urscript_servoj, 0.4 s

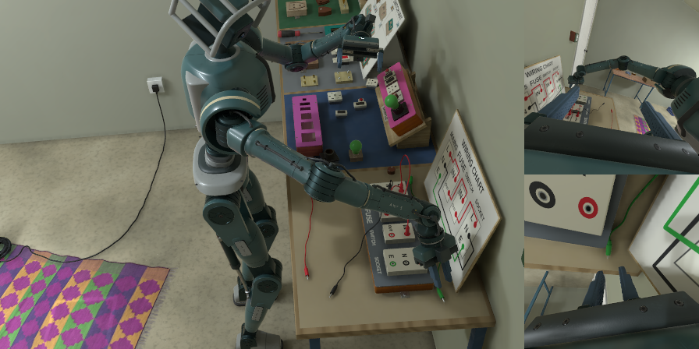R joints 85 46 -122 55 79 -52 -95, 584 -513 895, 22 -38 -90, 88 47 2, 26. L joints 42 30 -21 102 -59 75 -41, 431 59 1230, -15 -99 -7, -98 14 14, 110. Torso joints 486. Base. Camera 200 -1568 2320, -5 73 -68, 100 -2 -9
servoj([1.4838, 0.7977, -2.1338, 0.9622, 1.3822, -0.8997, -1.6611]) # right
rq_move(195) # right
servoj([0.7309, 0.5296, -0.3708, 1.7825, -1.0303, 1.3075, -0.7226]) # left
rq_move(0) # left
set_torso([0.486])
set_base([0.000, 0.000, 0.0000])

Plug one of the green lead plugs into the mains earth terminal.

servoj([1.4377, 0.7643, -2.1210, 0.9027, 1.3980, -0.8786, -1.7161]) # right
servoj([0.7308, 0.5292, -0.3708, 1.7818, -1.0297, 1.3079, -0.7235]) # left
